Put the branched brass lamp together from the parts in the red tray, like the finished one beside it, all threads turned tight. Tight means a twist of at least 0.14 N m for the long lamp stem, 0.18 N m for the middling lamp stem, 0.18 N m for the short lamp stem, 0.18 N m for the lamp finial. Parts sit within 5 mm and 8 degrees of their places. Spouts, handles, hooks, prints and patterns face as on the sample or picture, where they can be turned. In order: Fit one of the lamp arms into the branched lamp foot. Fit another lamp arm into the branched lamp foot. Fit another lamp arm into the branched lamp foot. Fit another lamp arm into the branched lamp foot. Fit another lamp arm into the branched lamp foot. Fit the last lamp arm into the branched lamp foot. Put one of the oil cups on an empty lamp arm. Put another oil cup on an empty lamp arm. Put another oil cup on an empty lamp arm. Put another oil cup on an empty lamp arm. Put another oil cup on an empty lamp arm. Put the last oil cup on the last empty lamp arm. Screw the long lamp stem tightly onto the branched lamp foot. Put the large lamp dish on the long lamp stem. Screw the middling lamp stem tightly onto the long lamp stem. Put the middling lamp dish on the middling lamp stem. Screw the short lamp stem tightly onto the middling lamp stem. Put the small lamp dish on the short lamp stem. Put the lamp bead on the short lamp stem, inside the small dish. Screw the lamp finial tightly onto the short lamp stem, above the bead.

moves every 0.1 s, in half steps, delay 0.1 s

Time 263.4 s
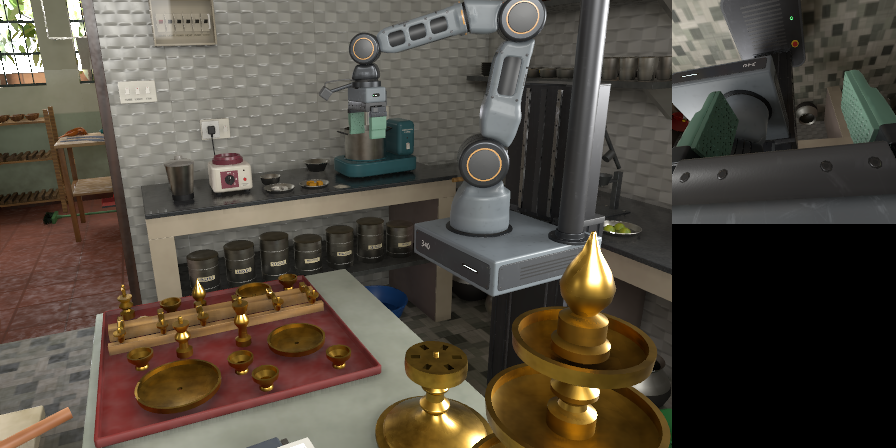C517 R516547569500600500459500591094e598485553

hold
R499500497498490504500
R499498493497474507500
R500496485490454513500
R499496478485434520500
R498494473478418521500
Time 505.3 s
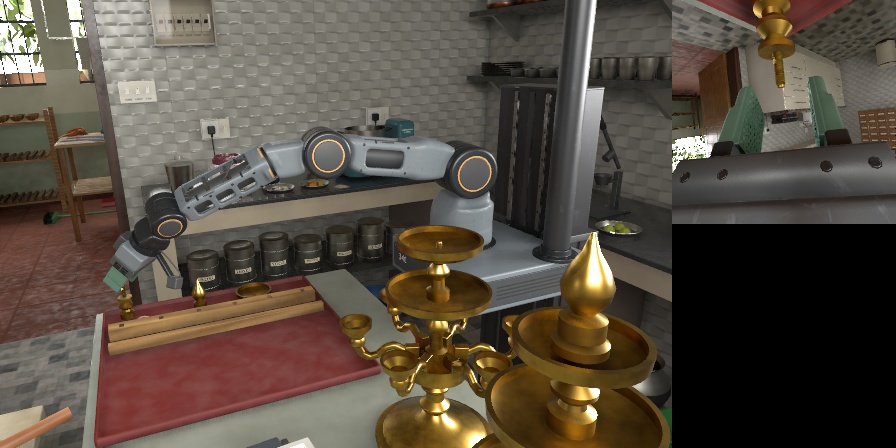C517 R379611506435574514478499402042e491548517

R500550500
R498534499
R500516500
hold
hold
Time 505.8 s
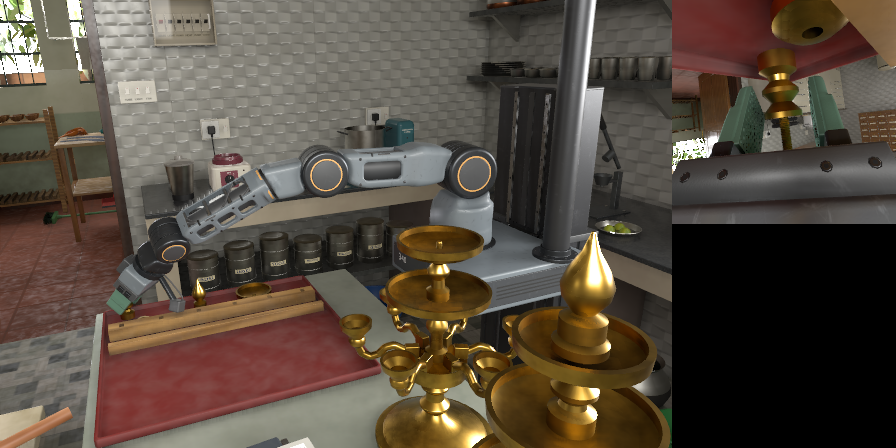C517 R379622507434574514478499403042e490557517

R500498500500500500460
R500500500500500500460
R500500500500500500460
hold
R500498500500500500468
hold
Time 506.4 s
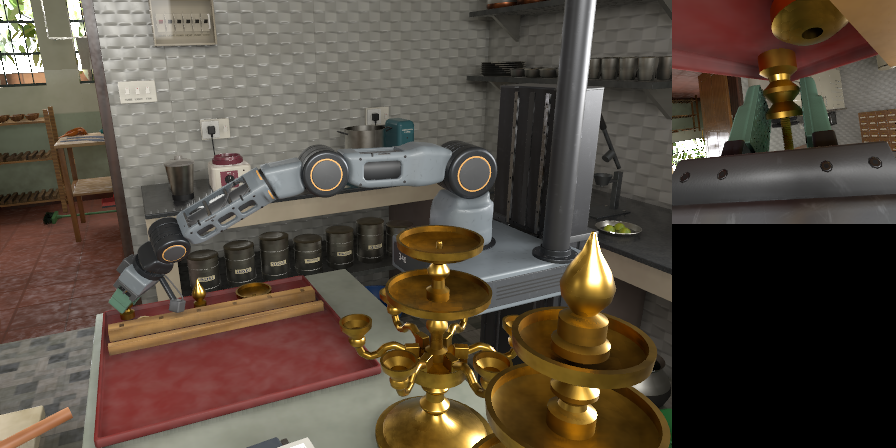C517 R379622506434574514478499403029e490557517

hold
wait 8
R501478498
R504452495
R521424487500496500500
R539410475500490500500
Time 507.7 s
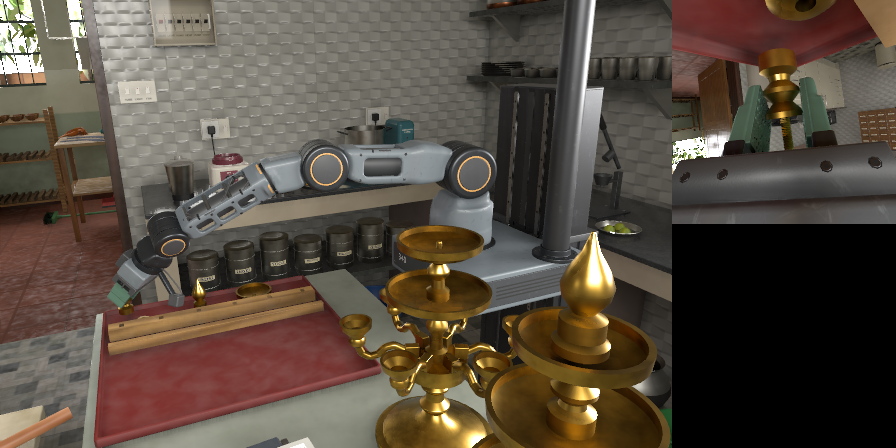C517 R379617506434574514478499403029e490552517

R558406462500486500500
R575414452501484498500
R585422443501480498500
R591428439501478498500
R595436436498478499500
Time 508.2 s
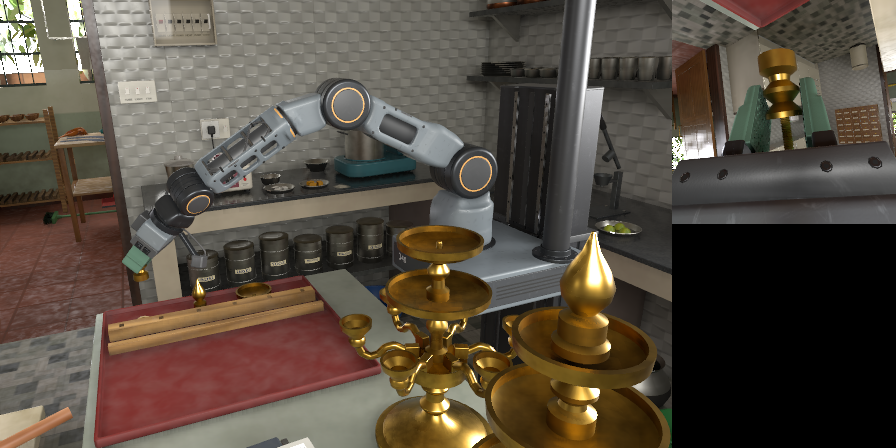C517 R396594496433574506491499400029e502520515

R598440435498478499500
R600444434501478498500
R600448434501476498500
R601452432501476498500
R601452432500476500500
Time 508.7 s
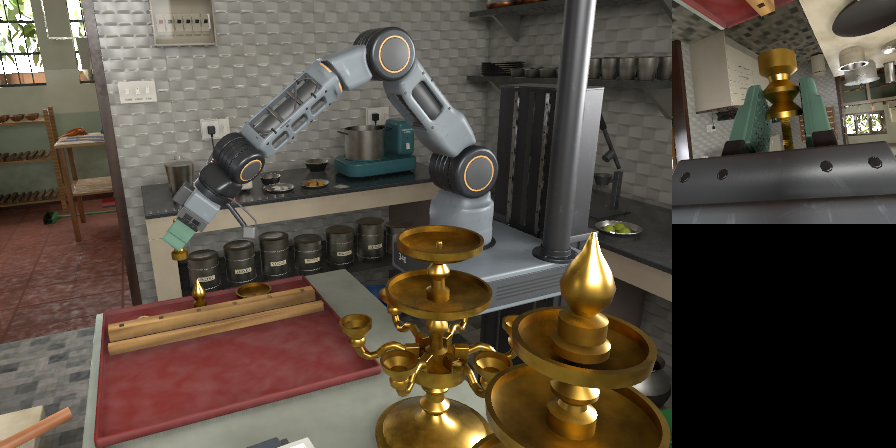C517 R423578479433574491512499401029e523499514

R602454431500476500500
R604456431501476498500
R604456431501476498500
R604456431500476500500
R604456431498476499500
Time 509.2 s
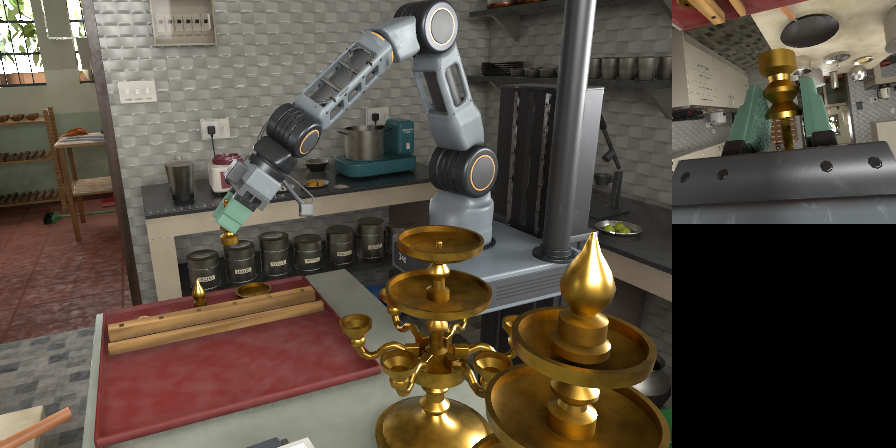C517 R451565461437574477534500406029e543489517

R602456431499476497500
R604456431501474498500
R604458431500474500500
R604458429500476500500
R604458429501476498500
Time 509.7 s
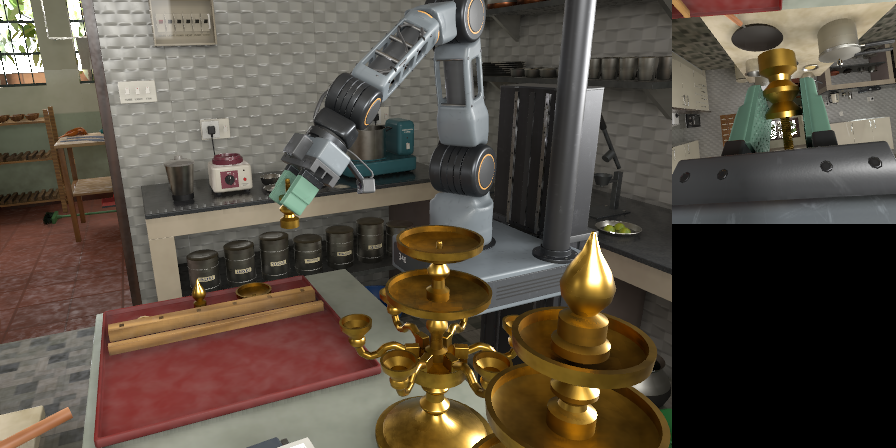C517 R479553444444574464554500416029e557485522

R606458430501474498500
R606460430498474499500
R607464428498476499500
R607466428500476500500
R600476434500476500500
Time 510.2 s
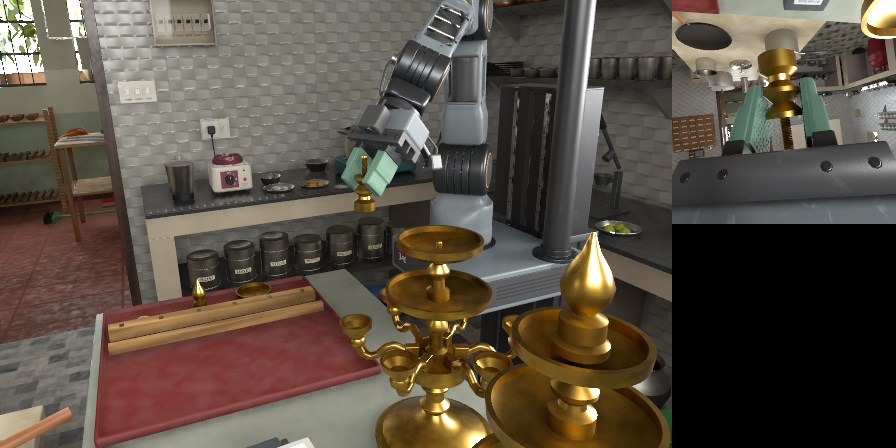C517 R508543426453574452572500430029e563484525

R588488442500478500500
R558508462501486498500
R528524481
R507520494498498499500
hold
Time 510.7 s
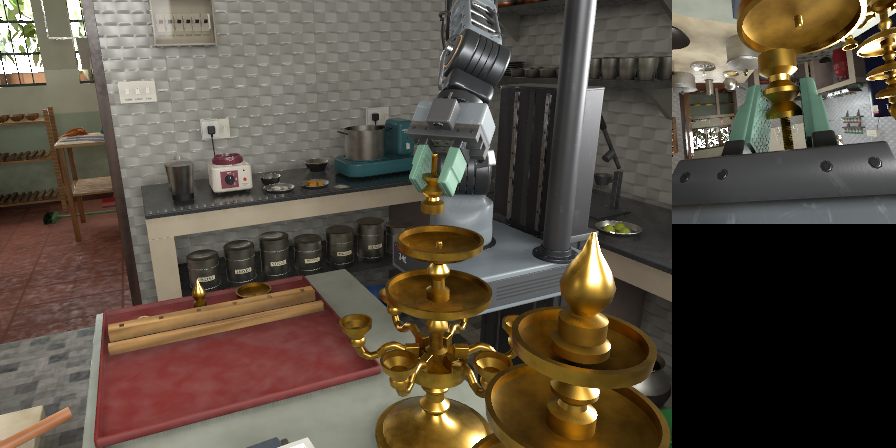C517 R527542414461575446581500442029e564484521

hold
hold
R500504489
R502510479498500499500
R502514475
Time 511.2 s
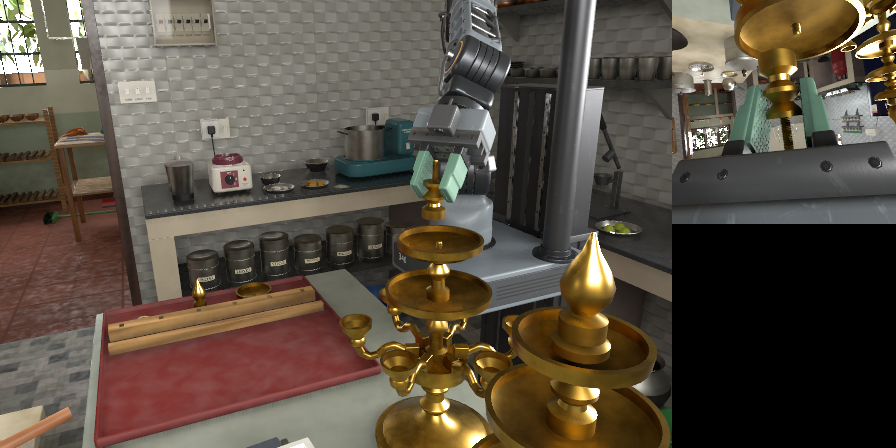C517 R527543413461574445581500442029e563485520

R502514475499498497500
R502514481
R501514487498500499500
hold
R502502501
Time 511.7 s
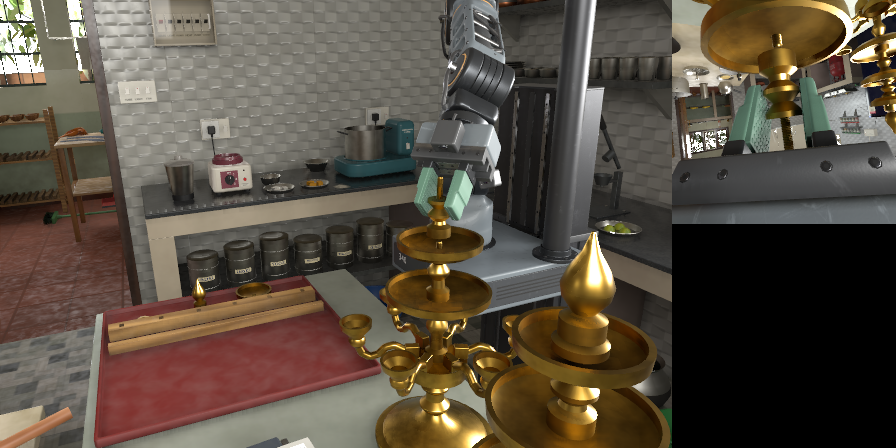C517 R528548407463574444582498442029e562486514

hold
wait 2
R500502500
R498506499
R498510499
R499508502
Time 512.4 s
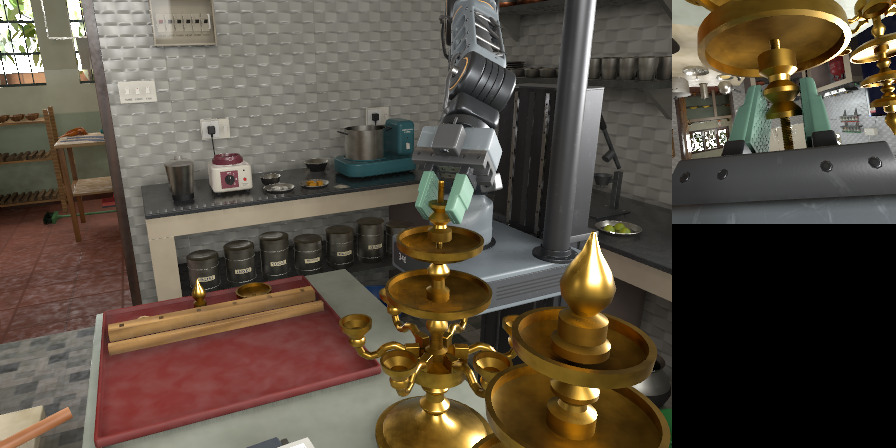C517 R528549407463574444582498442029e562486514

R501508503
R500508500
hold
R500500500
hold
hold
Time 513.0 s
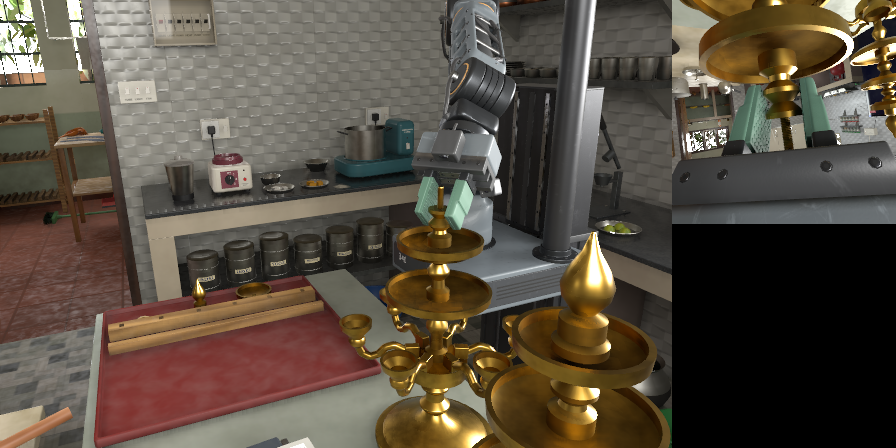C517 R528550407462574444582498442029e562486513

hold
hold
hold
R499500502501502498517
hold
R500500500
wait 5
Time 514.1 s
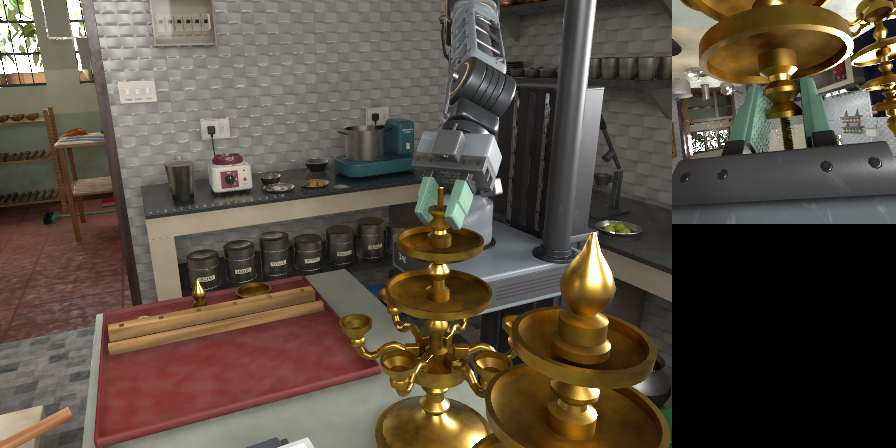C517 R528550407462574445581498442030e562486513

hold
hold
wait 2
R499502502511498494500
R499506502524496484500
R499510502540496474500
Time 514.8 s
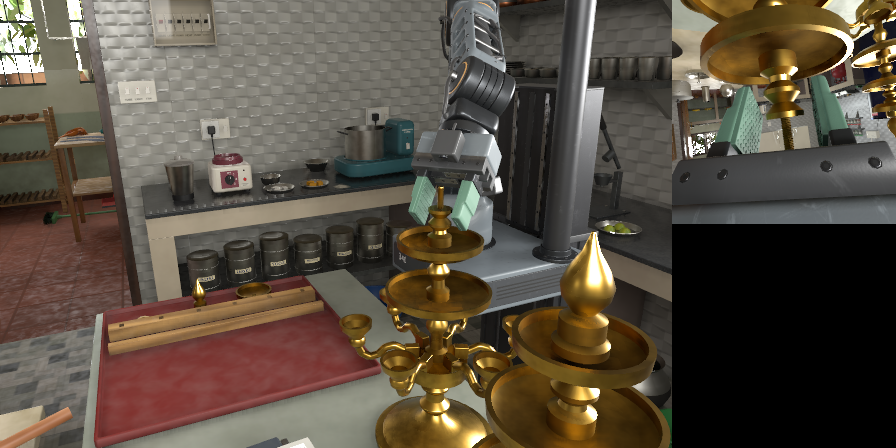C517 R528550407464577447582498442046e562486513

R503514503552494466500
R507512505556492461500
R506510507554494465500
R504506506542496472500
R500504504528498481500
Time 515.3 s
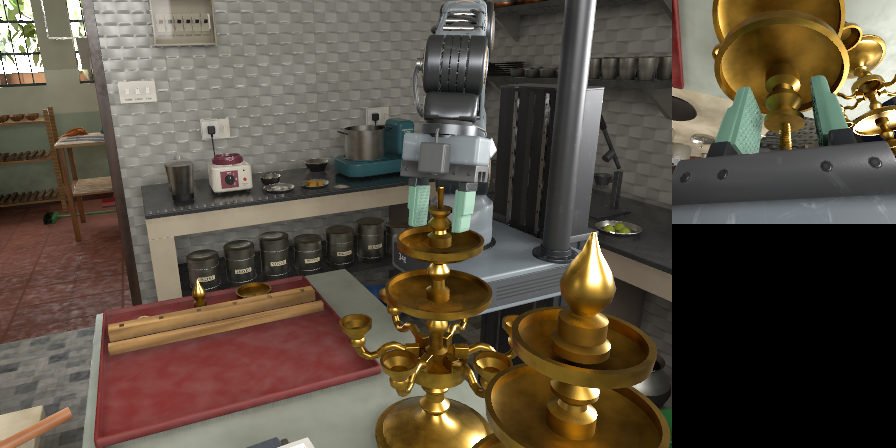C517 R529553408495599491585500447046e554496493

R500502504515498491500
hold
hold
hold
R501498498499500502460
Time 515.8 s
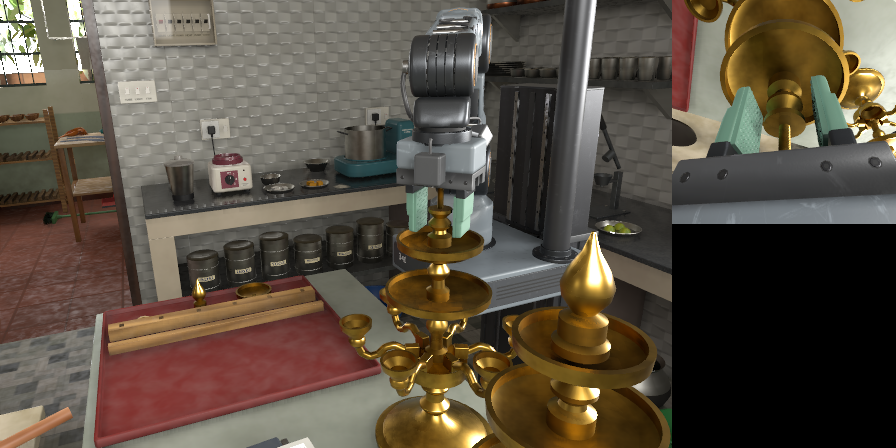C517 R529554409501600500585500448046e553498490

R503498499498500504460
R502498501499500502460
hold
hold
R500502500500500500463
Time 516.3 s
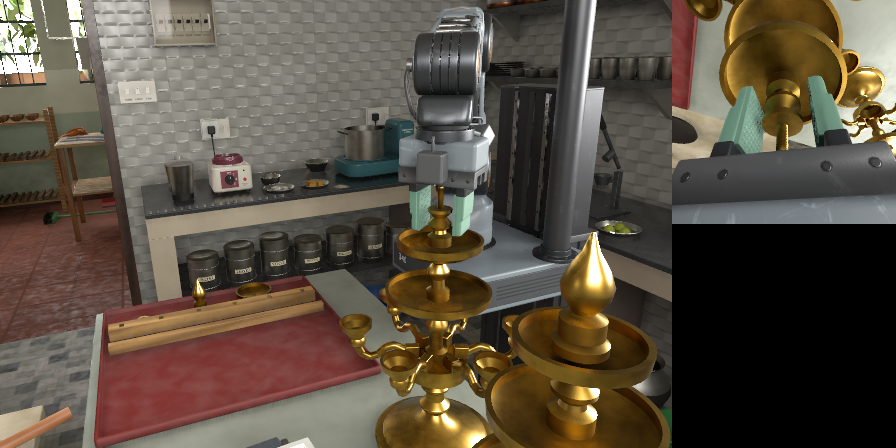C517 R530553409499600500585500448037e553498490

hold
hold
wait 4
R501500498498550499500
R501500498498600499500
R502500501498618499500
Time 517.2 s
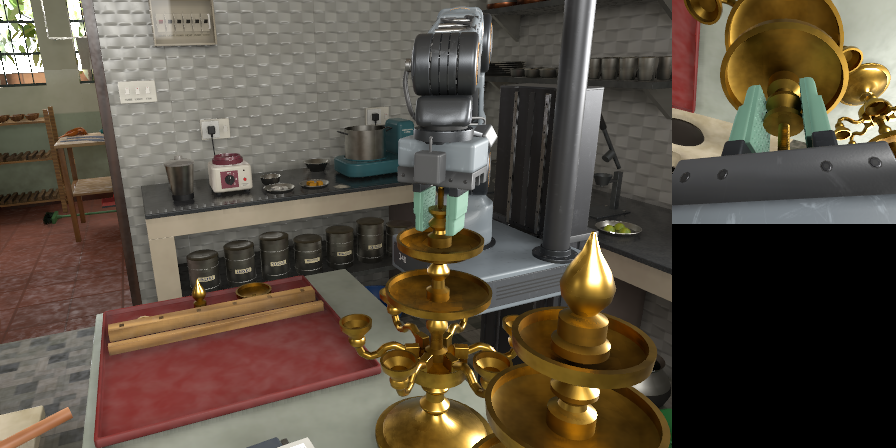C517 R529553409499600500577500436029e553498490

R503500499498618499500
R501500498498620499500
R501500498498620499500
R501500498498620499500
R501500498497614501500
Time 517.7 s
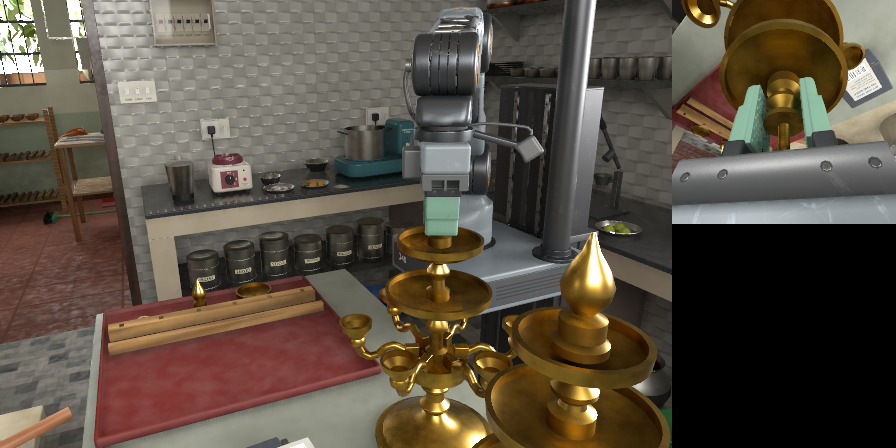C517 R529553409500600500477500403029e553498490

R501500498497586501500
R501500498498556499500
R501500498498542499500
R501500498497540501500
R501500498499540502500
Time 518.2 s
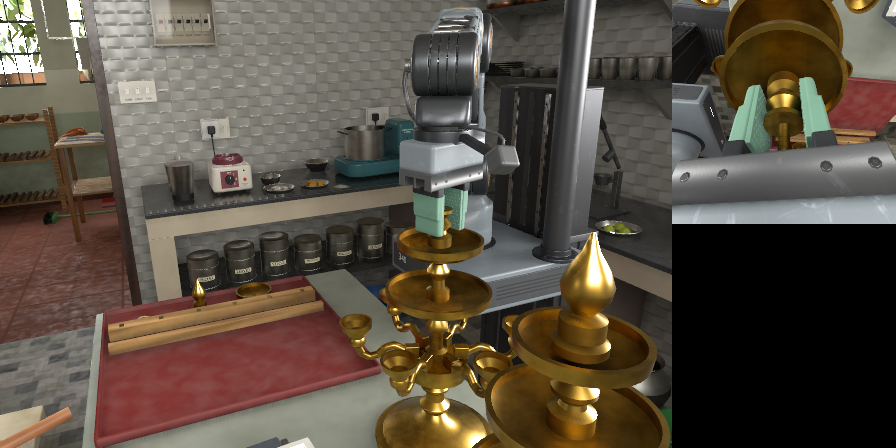C517 R529553409500600500418500442029e553498490

R501500498499544502500
R501500498499570502500
R501500498497600501500
R501500498497616501500
R500500500499618502500
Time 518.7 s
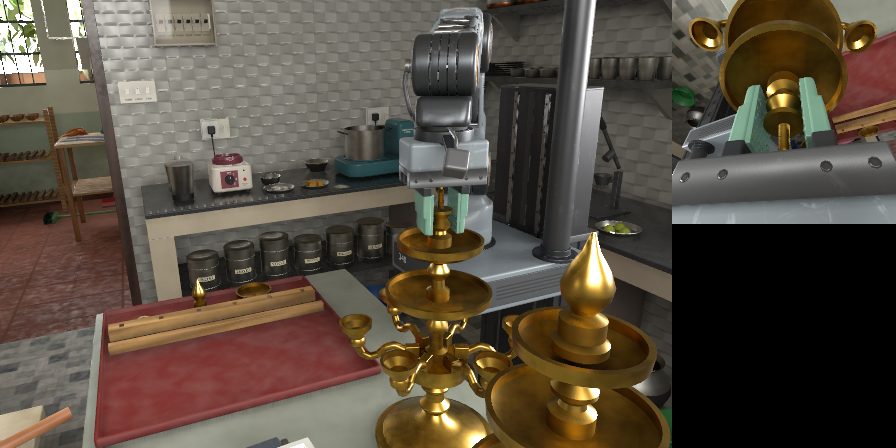C517 R529554409500600500400500499029e553498490

R500500500500618500500
R500500500500618500500
R503500499500618500500
R503500499498620499500
R501500498498618499500
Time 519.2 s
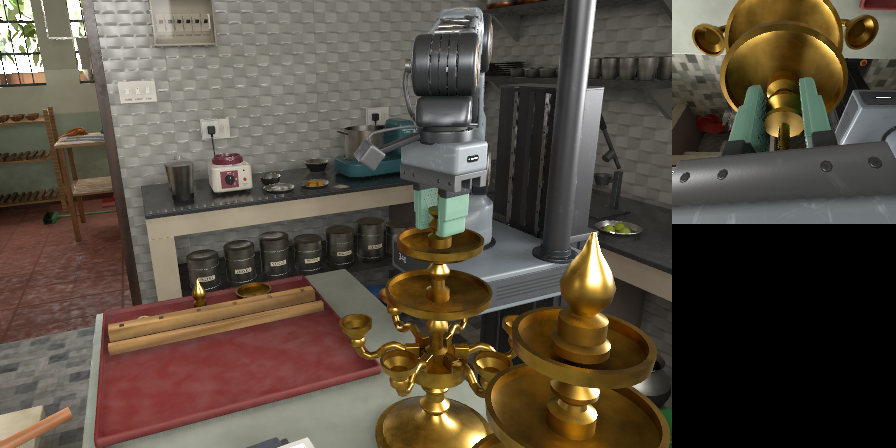C517 R529554409500600500455500590029e553498490

R501500498498618499500
R501500498497618501500
R501500498497620501500
R500500500498620499500
R500500500498618499500
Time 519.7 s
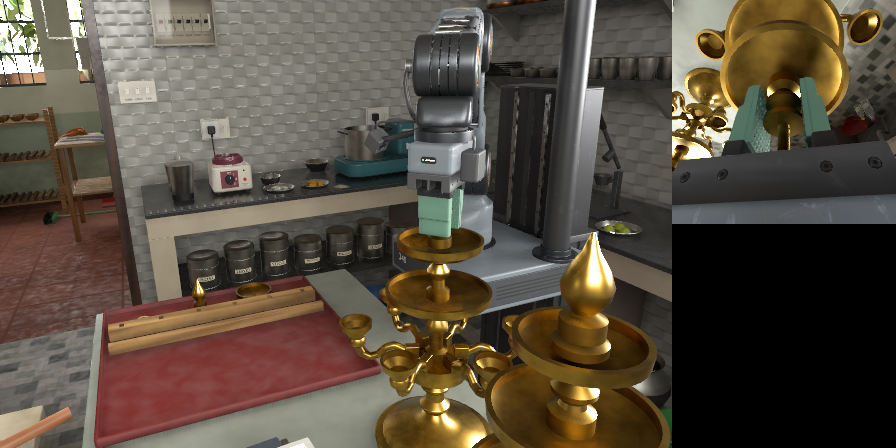C517 R530554409499600500561501579029e553498490

R500500500498618499500
R500500500500610500510
R502500501500570500500
R502500501499518502500
R500500500499456502500
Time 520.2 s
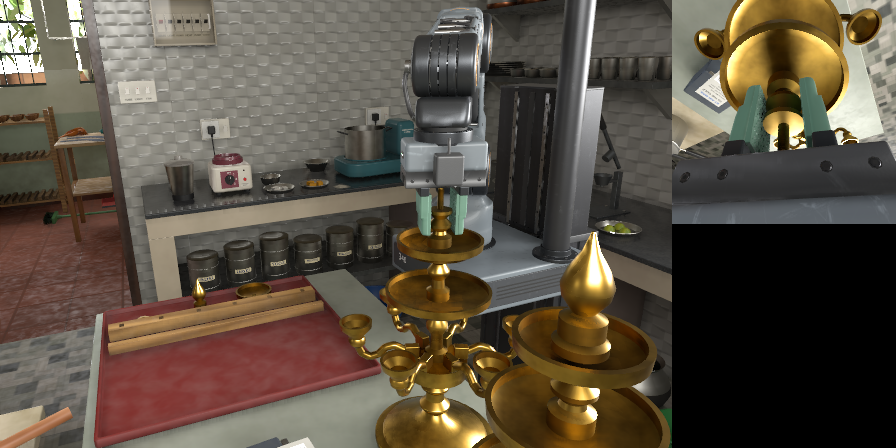C517 R530554409500600500600500496033e553498490

R500500500500406500500
R500500500502384501500
R500500500502382501500
R500500500502382501500
R497500501503382499500
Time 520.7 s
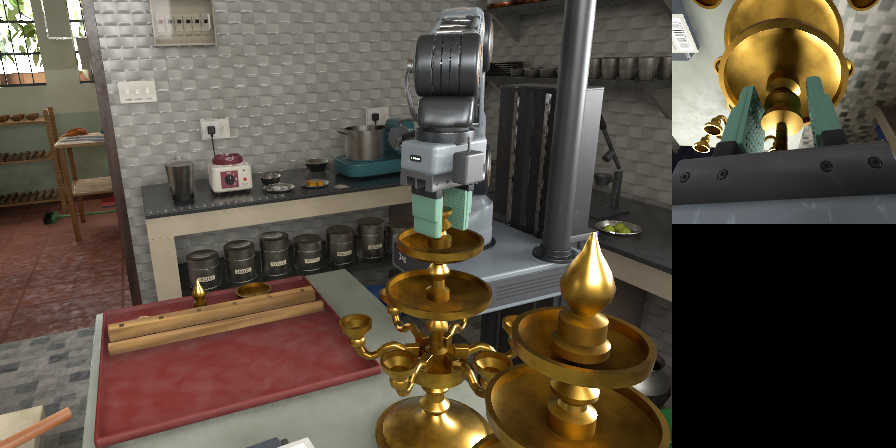C517 R530554409499600499574501568039e553498490

R499500502501382498500
R500500500500380500500
R500500500500382500500
R500500500502382501500
R500500500502380501500
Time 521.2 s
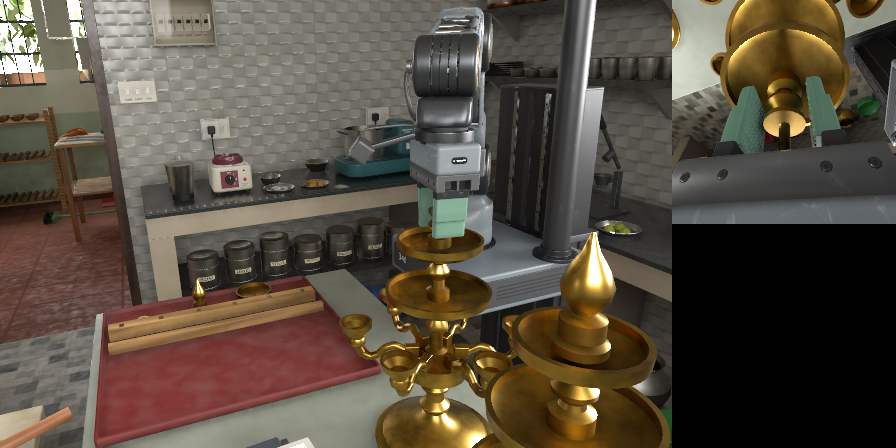C517 R530554409500600499472501596039e553498490

R500500500502380501500
R500500500500382500500
R500500500500382500500
R499498502502382501500
R500500500502382501500
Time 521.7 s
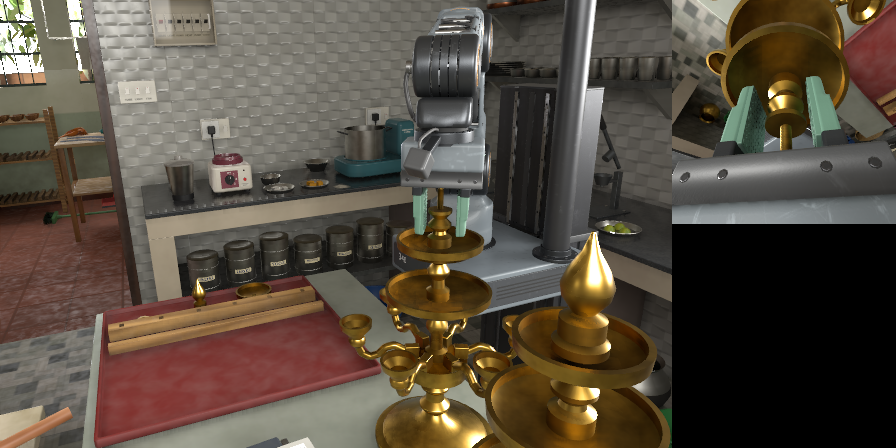C517 R530554409500600499401500517039e553498490

R500500500502382501500
R500500500500382500500
R500500500500380500500
R499500502502380501500
R500500500502382501500
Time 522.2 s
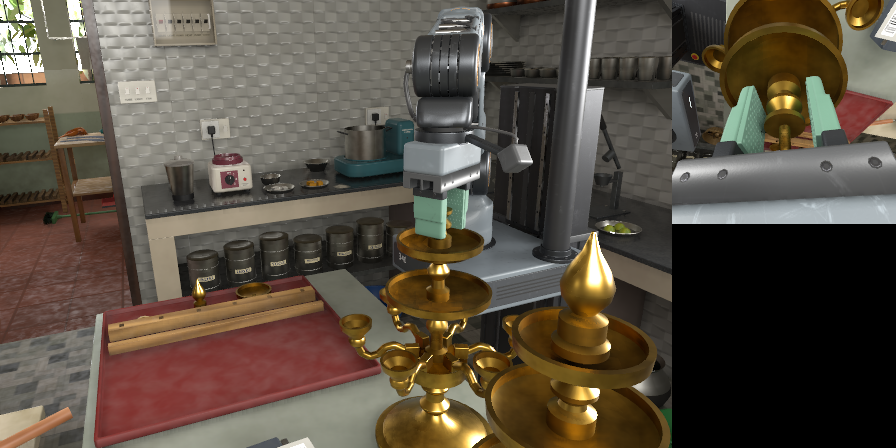C517 R530554409499600499452499413039e553498490

R500500500500382500500
R500500500500382500500
R499498502502382501500
R500498500502382501500
R500500500500390500462
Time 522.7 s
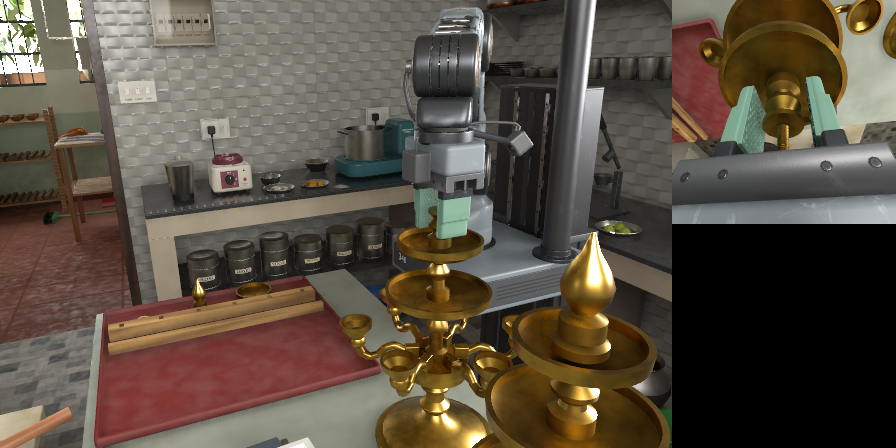C517 R530554409499600499548500412039e553498490

R500500500500430500500
hold
hold
R500500500500500500500
hold
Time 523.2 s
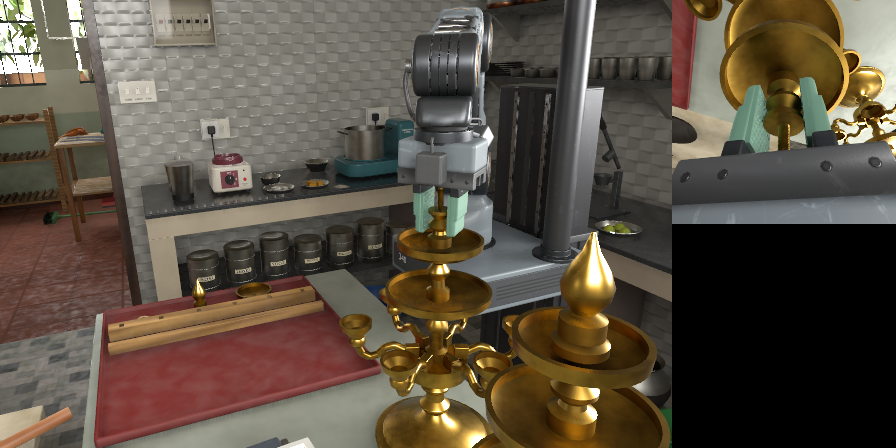C517 R529554409499600499585500448029e553498490

hold
hold
R502502501500550500500
R500502500498600499500
R501502498498618499500
R503502499498618499500
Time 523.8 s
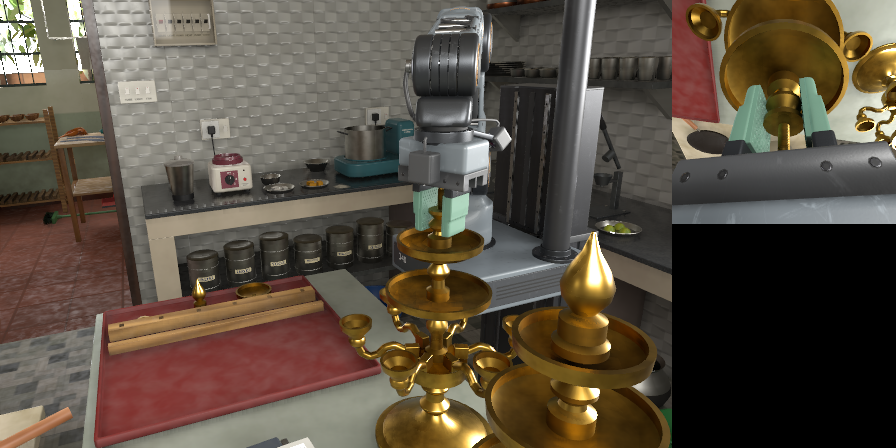C517 R529554409499600499562500421029e553498490

R503502499498618499500
R501502498498618499500
R501502498498618499500
R501502498498618499500
R501500498498620499500
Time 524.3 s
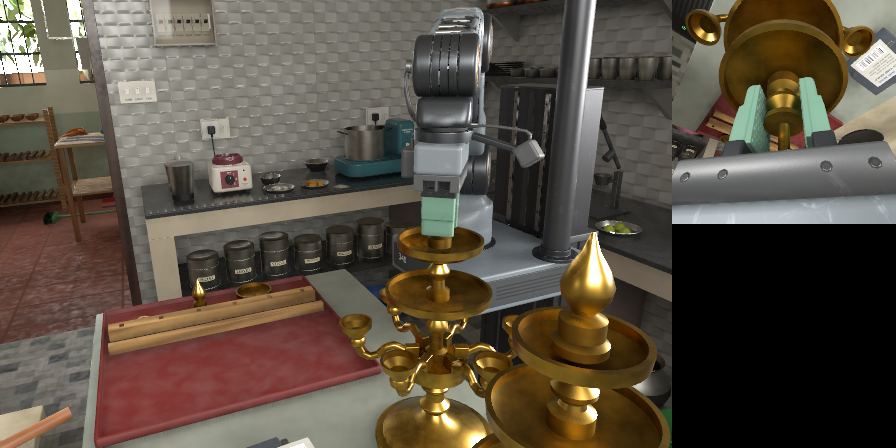C517 R529554409499600500457500410029e553498490

R501500498498618499500
R501500498497618501500
R501500498497618501500
R501500498497620501500
R501500498497620501500
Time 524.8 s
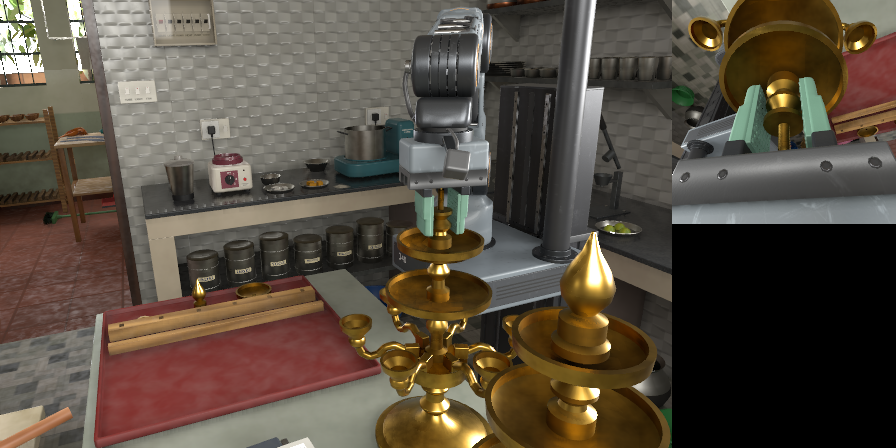C517 R529554409500600500400500499029e553498490

R500500500497618501500
R502500501500618500500
R503500499500618500500
R503500499498618499500
R501500498498618499500
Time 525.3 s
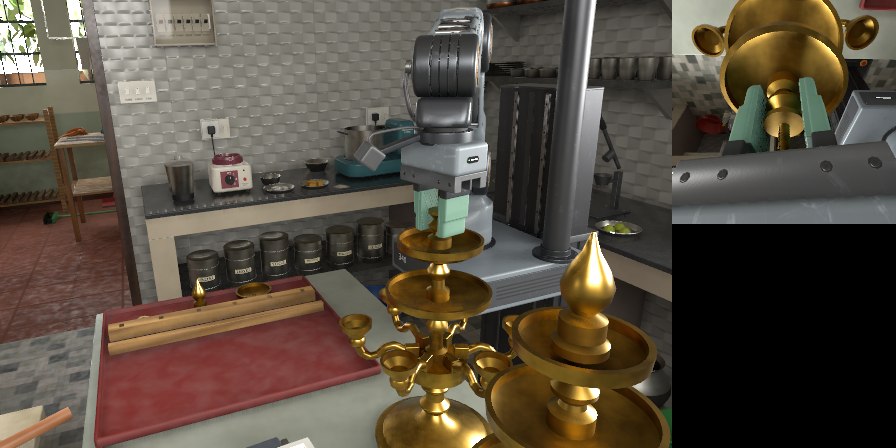C517 R529554409499600500465500594028e553498490

R501500498498618499500
R501500498497620501500
R501500498497620501500
R501500498497618501500
R501500498497618501500
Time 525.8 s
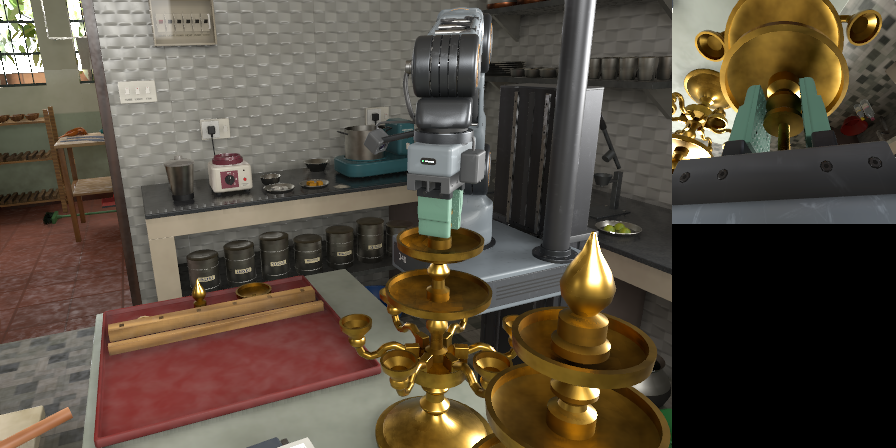C517 R529554409499600500561500579028e553498490

R501500498497618501500
R501500498497610501510
R501500498497570501500
R501500498497518501500
R501500498499456502500
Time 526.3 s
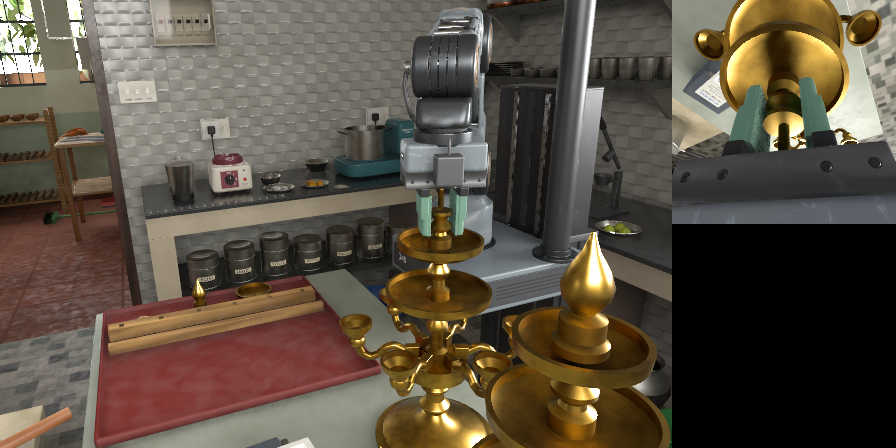C517 R529554409500600500600500495028e553498490

R500500500499406502500
R500500500500384500500
R499500502502382501500
R500500500502382501500
R500500500500382500500
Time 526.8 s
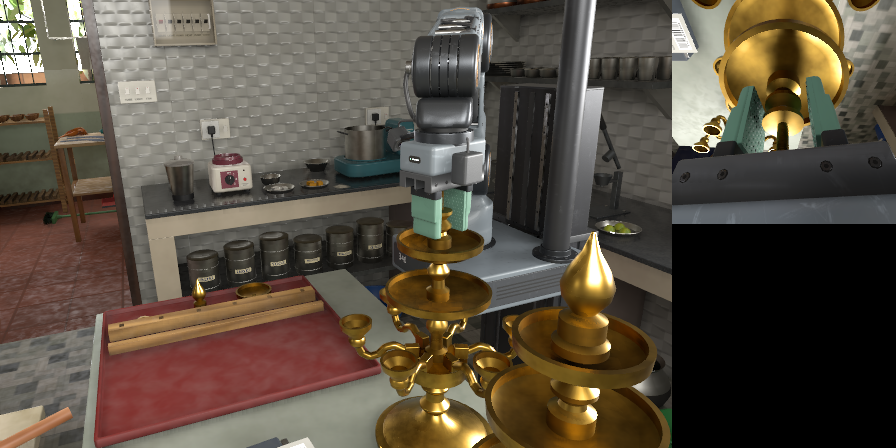C517 R530554409499600499574501568038e553498490

R499500502500382500500
R499500502502380501500
R500500500502380501500
R501500498502382501500
R500500500500382500500
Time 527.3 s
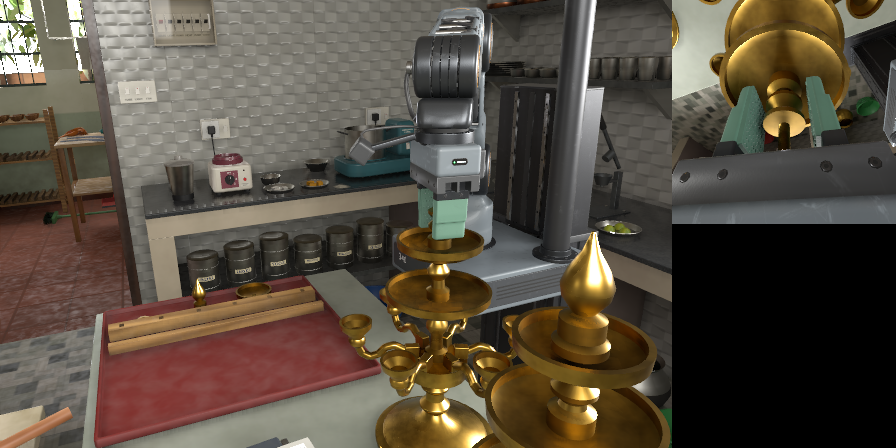C517 R530554409499600499471500596038e553498490

R500500500500382500500
R499500502502382501500
R500500500502380501500
R500500500502382501500
R500500500502382501500
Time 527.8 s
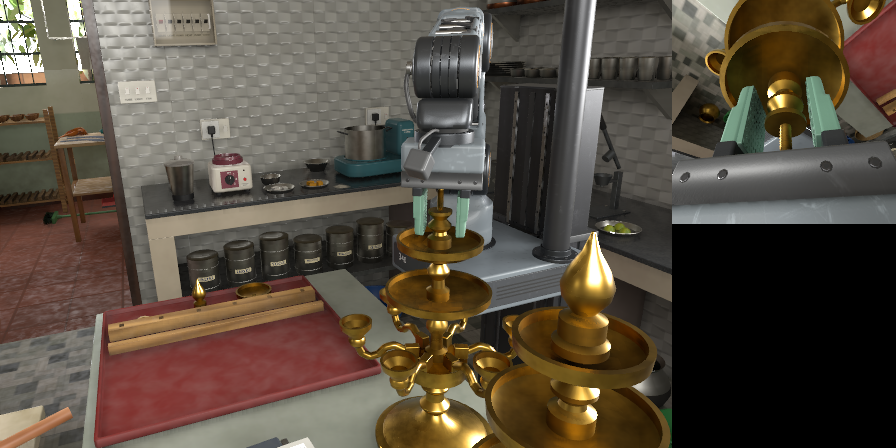C517 R530554409499600499401499516038e553498490

R500498500500382500500
R500498500500382500500
R499500502502382501500
R500500500502380501500
R500500500502380501500
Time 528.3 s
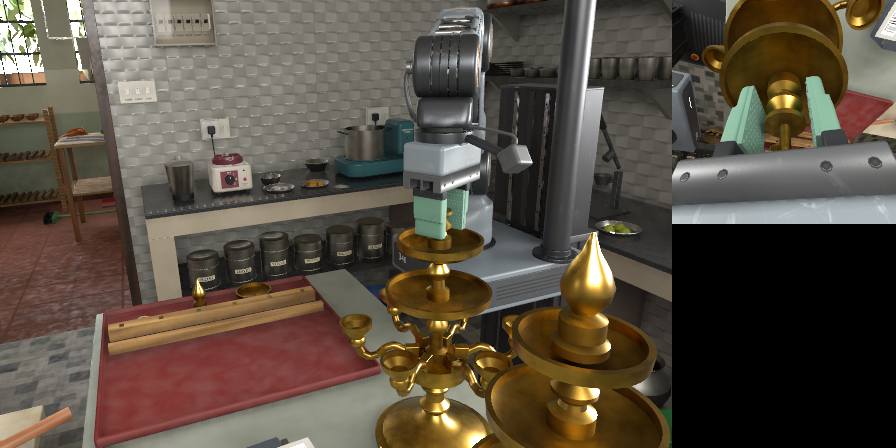C517 R530554409499600499441499419038e553498490

R500500500502382501500
R499500502500382500500
R500500500500382500500
R500500500502380501500
R500500500502390501462
